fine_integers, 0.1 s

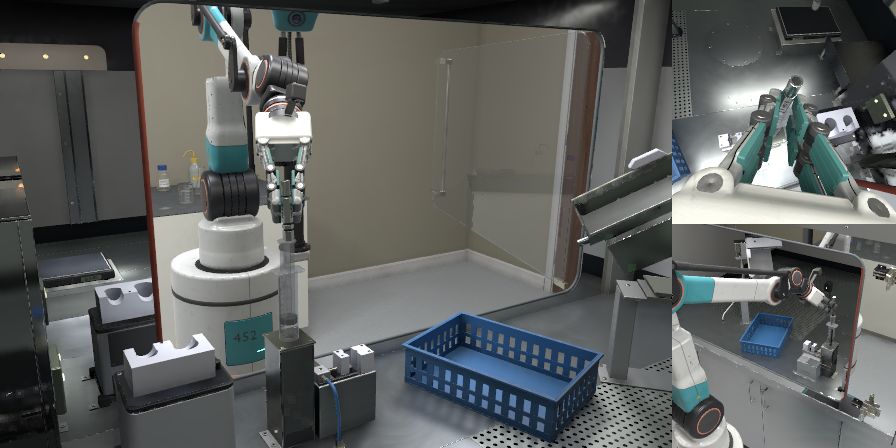R 636 -124 1230, 67 -29 -68, -40 -92 0, 15. Camera 1370 -462 1399, -84 48 -24, 50 87 0
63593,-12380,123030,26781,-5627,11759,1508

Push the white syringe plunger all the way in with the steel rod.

63580,-12369,121998,26841,-5665,11671,46
